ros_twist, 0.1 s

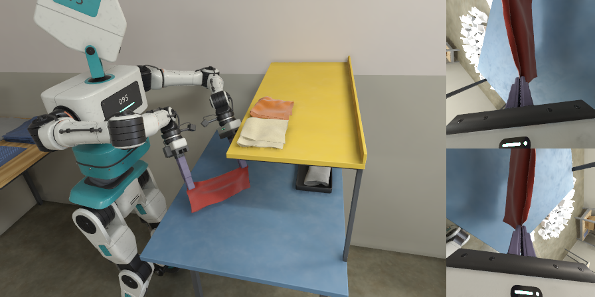R 393 -56 155, 42 -33 -85, 66 -53 53, 3. L 529 115 156, 42 -33 -85, -66 52 -53, 2. Base. Camera 887 -815 841, -36 77 -52, 92 37 -9

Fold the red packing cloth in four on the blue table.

right_twist: {linear: {x: 0.072, y: -0.056, z: 0.006}, angular: {x: -0.11, y: -0.11, z: -0.04}}
right_gripper: {position: 0.005}
left_twist: {linear: {x: 0.074, y: -0.059, z: 0.005}, angular: {x: -0.11, y: -0.10, z: 0.01}}
left_gripper: {position: 0.000}
cmd_vel: {linear: {x: 0.000, y: 0.000}, angular: {z: 0.00}}
